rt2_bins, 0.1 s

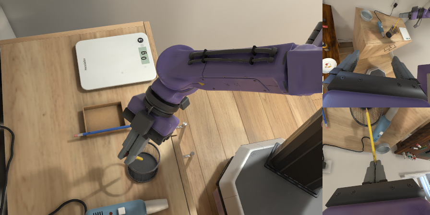R 430 -481 231, 70 -8 -71, 12 99 0, 7. L 480 36 321, 6 -77 -64, -90 -31 30, 94. Camera 612 -340 952, -39 -18 -90, -54 84 7

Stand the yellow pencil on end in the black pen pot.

0 125 129 115 126 128 130 255 128 128 128 128 128 128 0
